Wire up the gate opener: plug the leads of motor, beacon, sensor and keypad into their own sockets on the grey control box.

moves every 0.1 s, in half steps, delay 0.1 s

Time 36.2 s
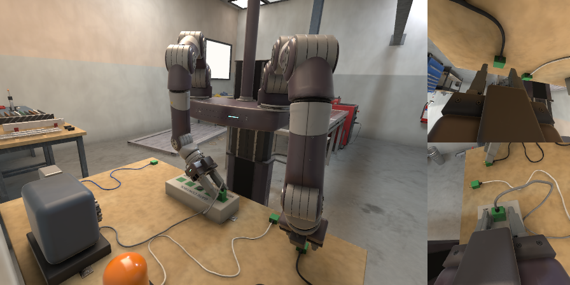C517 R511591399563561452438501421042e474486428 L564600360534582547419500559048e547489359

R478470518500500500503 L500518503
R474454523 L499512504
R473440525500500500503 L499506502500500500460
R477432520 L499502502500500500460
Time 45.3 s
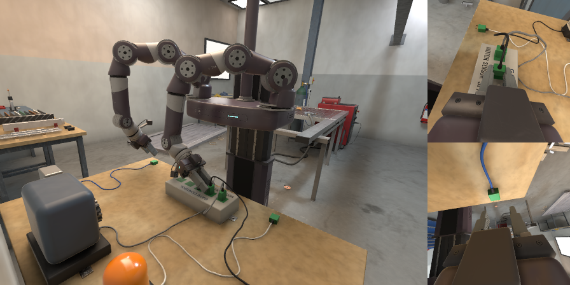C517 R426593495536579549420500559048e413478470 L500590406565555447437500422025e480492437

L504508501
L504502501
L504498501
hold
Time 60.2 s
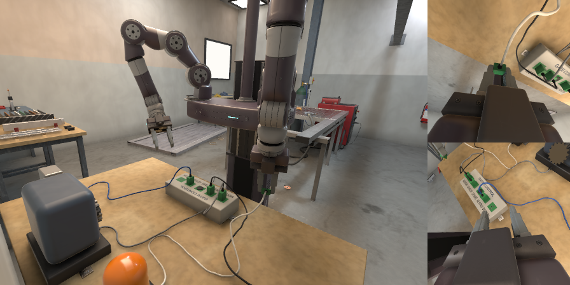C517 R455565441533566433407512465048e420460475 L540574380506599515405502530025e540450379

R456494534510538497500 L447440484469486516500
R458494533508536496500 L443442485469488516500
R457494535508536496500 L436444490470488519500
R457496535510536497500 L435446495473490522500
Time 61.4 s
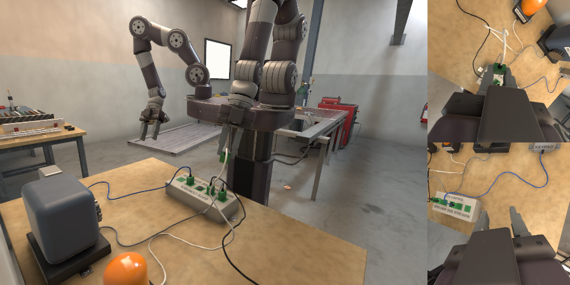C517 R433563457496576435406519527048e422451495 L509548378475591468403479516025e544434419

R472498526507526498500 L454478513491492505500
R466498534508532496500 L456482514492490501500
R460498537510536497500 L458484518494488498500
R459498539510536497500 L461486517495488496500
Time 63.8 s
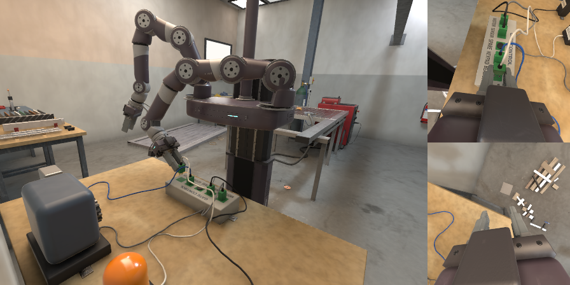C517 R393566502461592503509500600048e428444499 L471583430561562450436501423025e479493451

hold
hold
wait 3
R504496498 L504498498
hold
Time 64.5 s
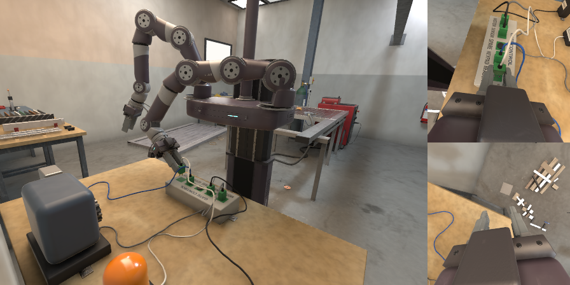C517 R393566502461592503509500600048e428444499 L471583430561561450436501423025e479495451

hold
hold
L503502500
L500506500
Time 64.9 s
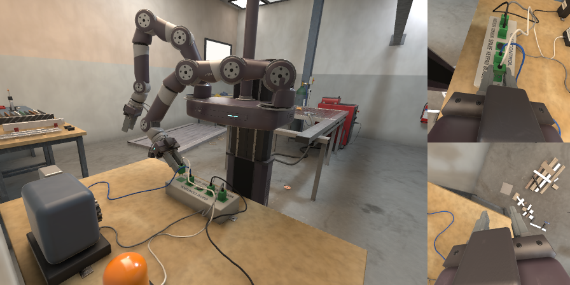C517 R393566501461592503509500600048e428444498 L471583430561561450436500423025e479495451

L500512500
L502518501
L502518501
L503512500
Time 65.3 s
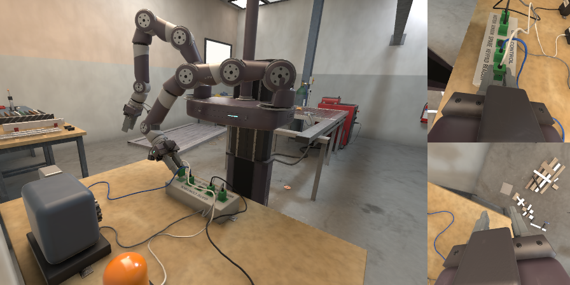C517 R393566501461592503509500600048e428444498 L471587430561561450437501423025e479498450

L503510500
L503508500
L503506500
R503498500 L503506500
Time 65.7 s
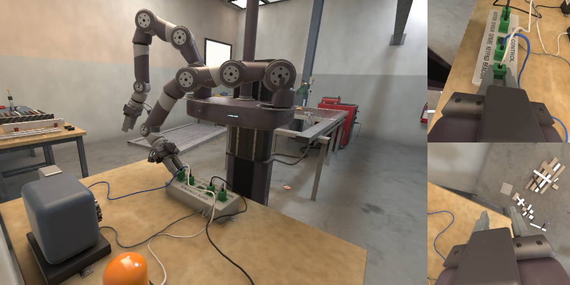C517 R393566502461592503509500600048e428444499 L471589430561561450437500423025e479501450

hold
hold
L504510498
L504516498
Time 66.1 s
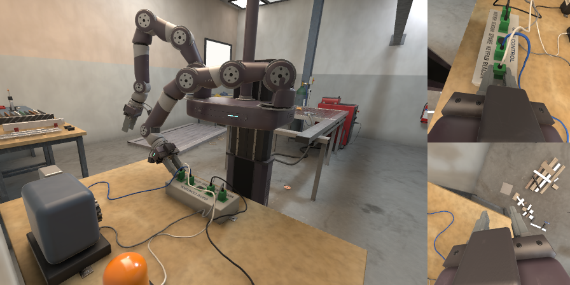C517 R393566502461592503509500600048e428444499 L471589430562561450437500423025e479502451

L504520498
L504522498
hold
hold
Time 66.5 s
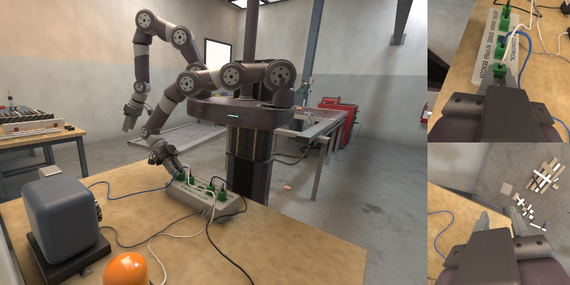C517 R393566502461592503509500600048e428444499 L471591430562560449437500423025e479504451

L504508498
L504502498
L504500498
L504498498
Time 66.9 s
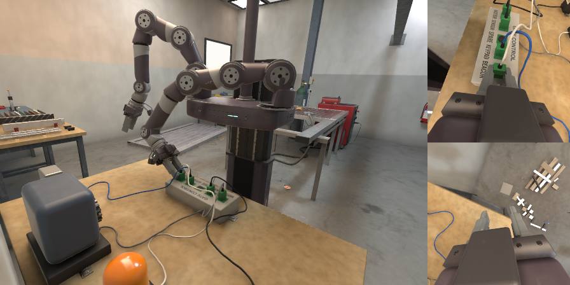C517 R393566502461592503509500600048e428444499 L471591430561561450437500423025e479504451

hold
hold
L503498500500500500517
hold
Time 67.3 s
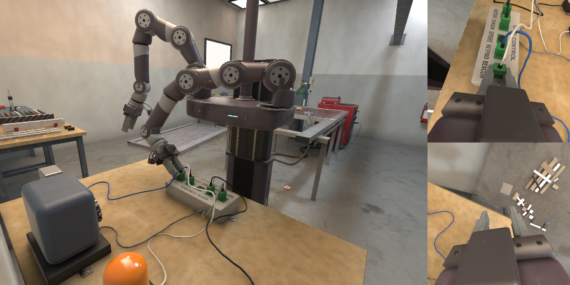C517 R393566502461592503509500600048e429444499 L471591430561562450437500423025e479502450

hold
L503498500
L502496501
L498494503
L491488508
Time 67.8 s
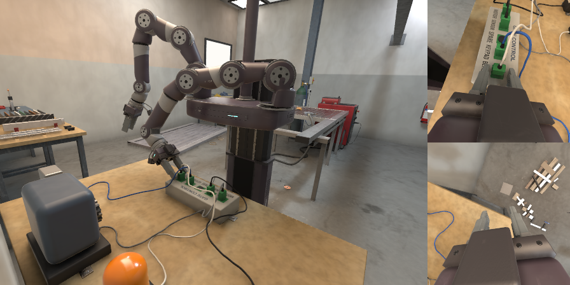C517 R393566501461592503509500600048e428444499 L471590430561562450437500423042e479502450

L487476513
L484460518500500500504
L481446518
L482432516500500500521
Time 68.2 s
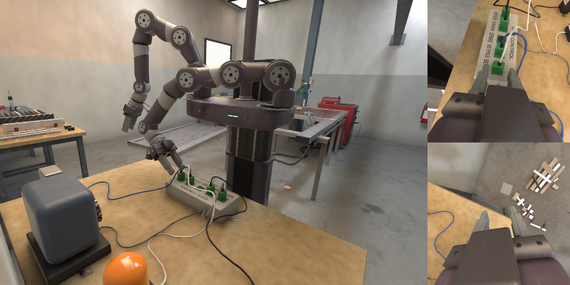C517 R393566501461592503509500600048e428444499 L468585432561562450437500423046e479500452

L484422513
L487418513500500500512
L493420509
L496434505
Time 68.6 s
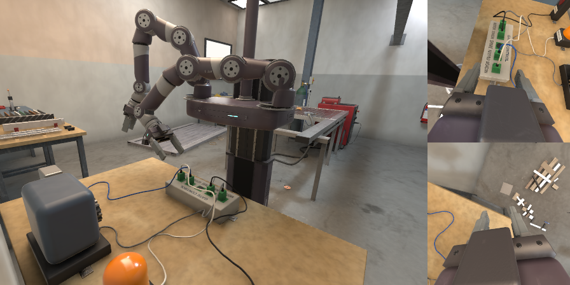C517 R393566501461592503509500600048e428444499 L464571435561562450436500423078e479489453

L499454502
L502474501
hold
hold
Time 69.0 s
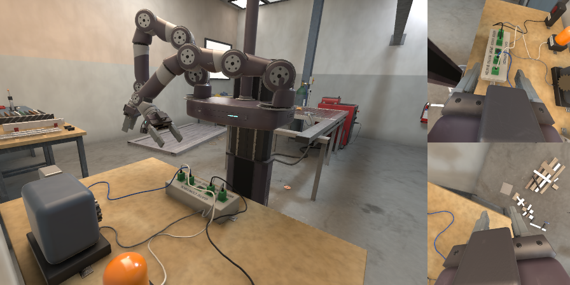C517 R393566501461592503509500600048e428444499 L462559437561562450436501423079e480481453

hold
hold
hold
hold
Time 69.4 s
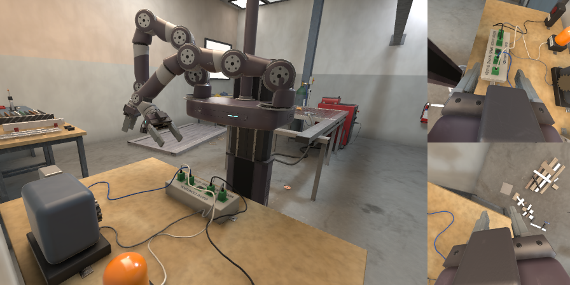C517 R393566501461592503509500600048e428444499 L462559437561562450436501423079e480482453

hold
hold
hold
hold
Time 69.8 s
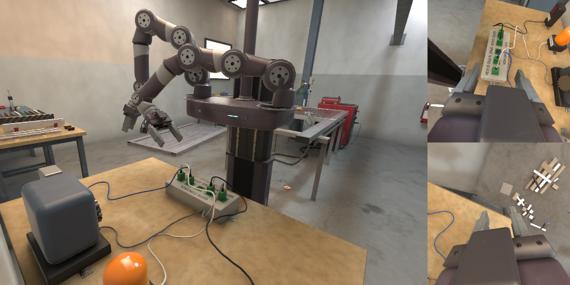C517 R393566501461592503509500600048e428444499 L462559437561562450437501423079e480482453

hold
hold
hold
hold
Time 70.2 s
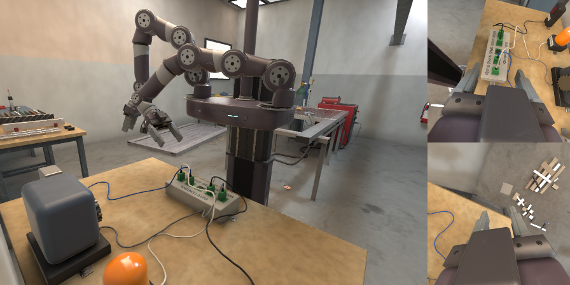C517 R393566501461592503509500600048e428444499 L462559437561562450437501423079e480482453

done
